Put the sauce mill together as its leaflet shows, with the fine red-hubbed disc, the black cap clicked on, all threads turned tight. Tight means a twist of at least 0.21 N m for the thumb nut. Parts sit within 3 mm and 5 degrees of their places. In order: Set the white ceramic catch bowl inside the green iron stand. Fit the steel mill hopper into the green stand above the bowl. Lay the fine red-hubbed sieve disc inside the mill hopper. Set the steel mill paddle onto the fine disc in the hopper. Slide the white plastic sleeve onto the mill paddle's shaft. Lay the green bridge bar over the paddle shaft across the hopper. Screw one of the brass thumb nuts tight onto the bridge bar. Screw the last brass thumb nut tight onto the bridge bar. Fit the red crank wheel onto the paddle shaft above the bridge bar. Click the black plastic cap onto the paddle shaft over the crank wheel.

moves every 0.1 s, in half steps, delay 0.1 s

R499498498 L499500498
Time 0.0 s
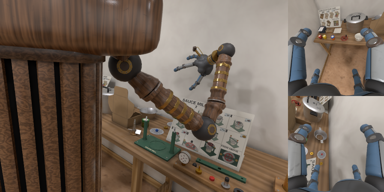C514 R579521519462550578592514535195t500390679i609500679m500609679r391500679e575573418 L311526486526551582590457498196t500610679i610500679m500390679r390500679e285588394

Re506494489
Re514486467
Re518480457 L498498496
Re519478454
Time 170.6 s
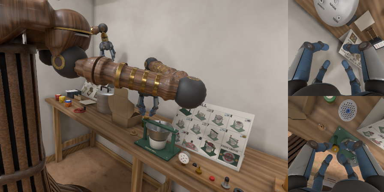C514 R513579480500600500561500421042t500469679i531500679m500531679r468501678e541525380 L417517640513594531437532429070t500545679i545500679m500456679r456500678e311485598

R548460572501490502500e513462562
R561466586501486502500
R569470589502482499500t500498500i502500500m500502500r499499500
R577472586501480497500e504480577
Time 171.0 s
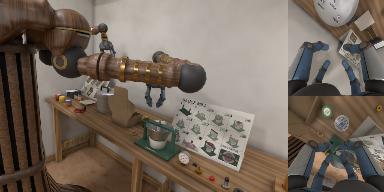C514 R525571497499600500568501427042t500469679i531500679m500531679r468501678e544514393 L417517640513594531437532429070t500545679i545500679m500456679r456500678e311485598

R583470581501480497500e501476574
R587468575501480497500e499478571
R592470568503478497500e495478571
R598472561503478497500e492476565
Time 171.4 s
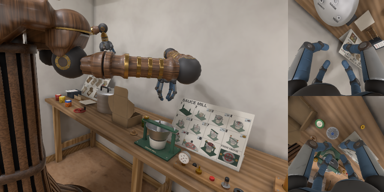C514 R544564515499600499579500439046t500467679i533500679m500533679r468500678e544509410 L417517640513594531437532429070t500545679i545500679m500456679r456500678e311485597

R604470554501480497500e490476569
R607470546501480497500e487480572
R601478538503482497500e486482570
R588486528503484497500e485486558
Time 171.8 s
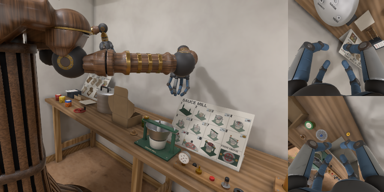C514 R566558528498600500588501452046t500467679i533500679m500533679r468500678e542504426 L417517640513594531437532429070t500545679i545500679m500456679r456500678e311484597

R574500517503486497500
R557532509501486497500
R543568507500486496500
R533596505500482496500
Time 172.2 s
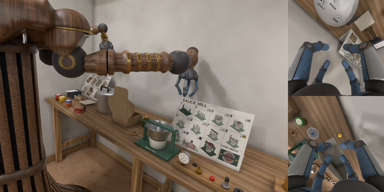C514 R581561532499600500592502462046t500467679i533500679m500533679r468500678e540503436 L417517640513594531437532429070t500545679i545500679m500456679r456500678e311485597

R523616503501480497500e494558520
R515622500501480497500e494556516
R510622498501480497500e491562515
R507622497501482497500e489566518
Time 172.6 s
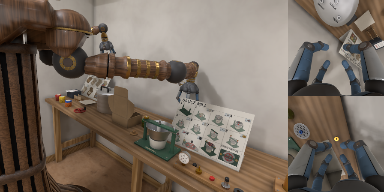C514 R586586534499600500597501476046t500467679i533500679m500533679r468500678e538514440 L417517640513594531437532429070t500545679i545500679m500456679r456500678e311485597

R503616497502484499500e487562519
R500602496502490499500e487554519
R500578496
R498548496499498498500
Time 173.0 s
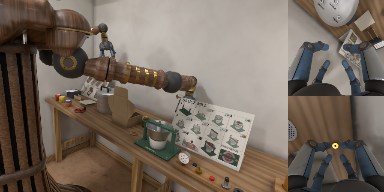C514 R587610534499600500599501486046t500467679i533500679m500533679r468500678e536527443 L417517640513594531437532429070t500545679i545500679m500456679r456500678e311485597

R498526496
R498510496
R498502496502500499500
hold
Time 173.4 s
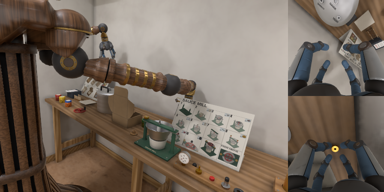C514 R587615534500600500599500486046t500467679i533500679m500533679r468500678e535531444 L417517640513594531437532429070t500545679i545500679m500456679r456500678e311485597

hold
R501504493
R503510488
R504516485
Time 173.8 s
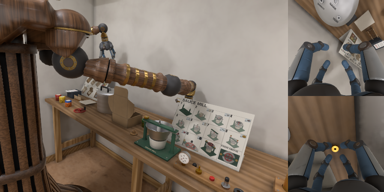C514 R587616533500600500599500486046t500467679i533500679m500533679r468500678e535531443 L417517640513594531437532429070t500545679i545500679m500456679r456500678e311485597

R503522488
R501526493
R498526496
R497520497
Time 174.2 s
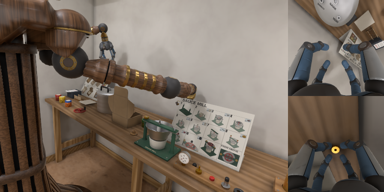C514 R588622532500600500599500486046t500467679i533500679m500533679r468500678e535534442 L417517640513594531437532429070t500545679i545500679m500456679r456500678e311485597

R498512496
hold
R499500498
hold
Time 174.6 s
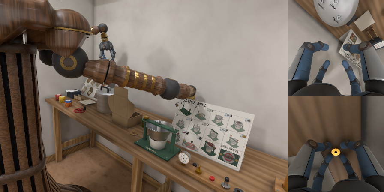C514 R588624532500600500599500486046t500467679i533500679m500533679r468500678e534536443 L417517640513594531437532429070t500545679i545500679m500456679r456500678e311485597

hold
Rt500502500i498500500m500498500r502500500
Rt500505500i495500500m500496500r504500500
hold
Rt500505500i495500500m500495500r504500500
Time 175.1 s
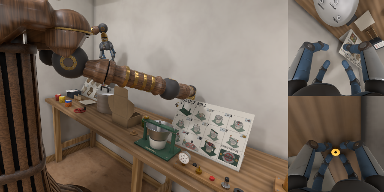C514 R588624532500600500599500486041t500470679i530500679m500531679r470500679e534536443 L417517640513594531437532429070t500545679i545500679m500456679r456500678e311485597

Rt500505500i495500500m500495500r504500500
Rt500505500i495500500r504500500
Rt500505500i495500500m500495500r504500500
Rt500505500i495500500m500495500r505500500
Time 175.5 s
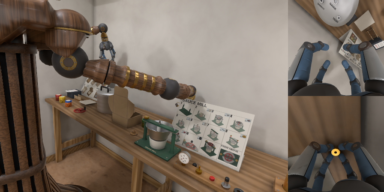C514 R588624532500600500599500486030t500476679i525500679m500526679r474500679e534536443 L417517640513594531437532429070t500545679i545500679m500456679r456500678e311485597

Rt500505500i495500500m500495500
Rt500501500i495500500m500495500r505500500
Rt500501499i498500499m500498499r502500499
Rt500506497i492500496m500492496r508500496
Rt500511494i486501492m500486492r514500492
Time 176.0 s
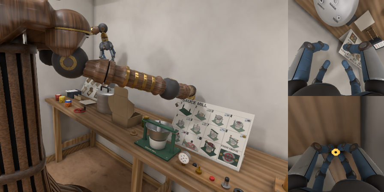C514 R588624532500600500599500486025t500478679i521499680m500522679r477500679e534536443 L417517640513594531437532429070t500545679i545500679m500456679r456500678e311485597

Rt500514493i482501490m500482490r518500490
hold
Rt500512494
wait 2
R498486496
R498470496
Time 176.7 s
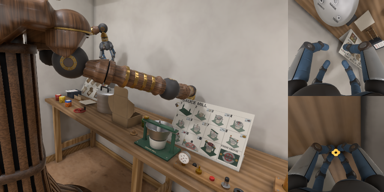C514 R588624532500600500599500486022t500480678i520500678m500522679r478500678e534536443 L417517640513594531437532429070t500545679i545500679m500456679r456500678e311485597

R498444496500494500500e507468501
R494422496500486500500e512454497
R490402493500472500500
R486392493501458502500
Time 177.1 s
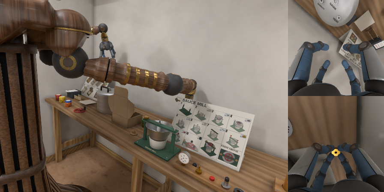C514 R587611532501600500600500494022t500480679i520500678m500522679r478500678e537529440 L417517640513594531437532429070t500545679i545500679m500456679r456500678e311485597

R481398493501450502500
R479410492498444501500e506454495
R472418491498442501500e506454495
R465420490500442500500e508462488
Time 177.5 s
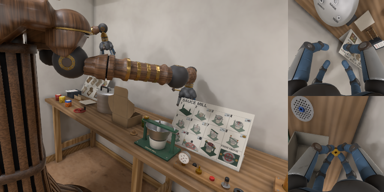C514 R583589531501600500594499534022t500480679i520500678m500522679r478500678e540519435 L417517640513594531437532429070t500545679i545500679m500456679r456500678e311485597

R457424487501442502500e507466481
R449432484499444503500e506466484
R441440485498444501500
R435448483498442501500
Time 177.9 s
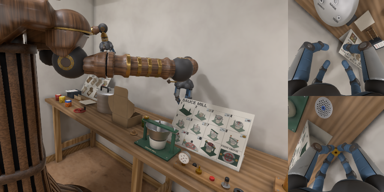C514 R571572528501600500566499575022t500480679i520500678m500522679r478500678e542508427 L417517640513594531437532429070t500545679i545500679m500456679r456500678e311485597

R428458482499442503500
R422470478499442503500e503490479
R418482480501442502500e503496479
R416490479501442502500e503504483
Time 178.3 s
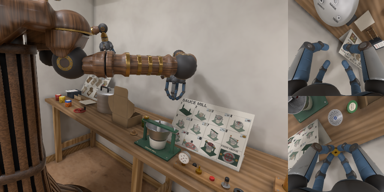C514 R556566525501600500532499595022t500480679i520500678m500522679r478500678e543506421 L417517640513594531437532429070t500545679i545500679m500456679r456500678e311485597

R416498479499444503500e502508486
R417504476499444503500e501506488
R419508471498442501500
R422510465498442501500
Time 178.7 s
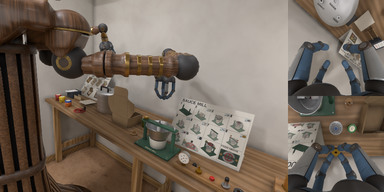C514 R538566520501600501489500599022t500480679i520500678m500522679r478500678e544506416 L417517640513594531437532429070t500545679i545500679m500456679r456500678e311485597

R431510455499442503500
R442512441499442503500e504514461
R460514428499444503500i483499491m499483491e503512444
R481514419499444503500e502518431
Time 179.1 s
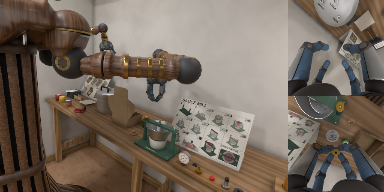C514 R524568509501600500447500585022t500480678i520500678m500522679r478500678e545509409 L417517640513594531437532429070t500545679i545500679m500456679r456500678e311485597

R503514415499442503500e498518424
R519510417498442501500e496516418
R531510418500444500500e490516421
R537510422500444500500e488514420
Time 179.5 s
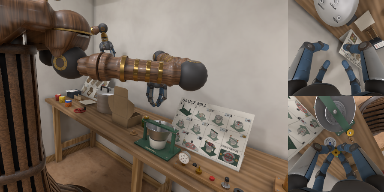C514 R525571491500600500415500553022t500480679i520499678m500522679r478500678e544512391 L417517640513594531437532429070t500545679i545500679m500456679r456500678e311485597

R540508424498442501500e486508421
R539510423498442501500e482512427
R542508424500442500500e479508424
R543510421500444500500
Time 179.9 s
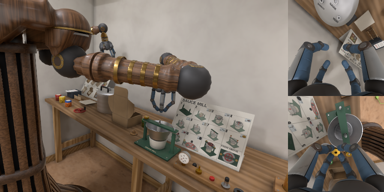C514 R534573475500600501401500511022t500480679i520499678m500522679r478500678e540515373 L417517640513594531437532429070t500545679i545500679m500456679r456500678e311485598

R546514413499446498500
R549518410499450498500
R547520415500464500500e465510428
R537520428498478501500e471506447
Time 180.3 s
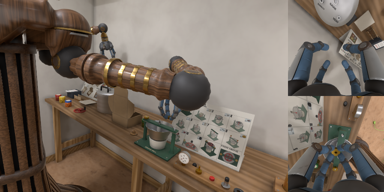C514 R545577456500600501404500473022t500480679i520499678m500522679r478500678e533518354 L417517640513594531437532429070t500545679i545500679m500456679r456500678e311485598

R524520452497490499500i483500491r517499492e481508469
R513518474e491508484
R504510489
hold
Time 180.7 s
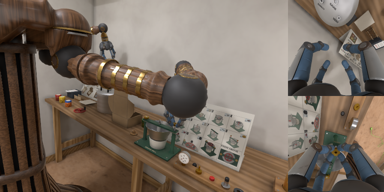C514 R550582446499600500406500466022t500480679i520500678m500522679r478500679e528520345 L417517640513594531437532429070t500545679i545500679m500456679r456500678e311485598

hold
hold
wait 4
R500500500
R500504500
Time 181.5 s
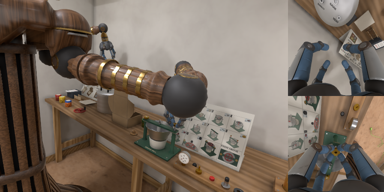C514 R549581447500600500406500466022t500480679i520500678m500522679r478500679e528520345 L417517640513594531437532429070t500545679i545500679m500456679r456500678e311485598

R499508498
R499508498i484500491r517499491
R499508498
R499510498
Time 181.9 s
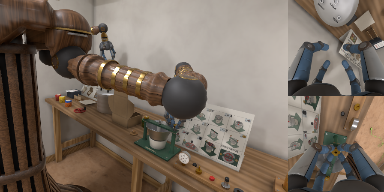C514 R550583447500600500406500466022t500480679i520500678m500522679r478500679e528521345 L417517640513594531437532429070t500545679i545500679m500456679r456500678e311485598

R499510498
R499510498
R497508499
R497504497
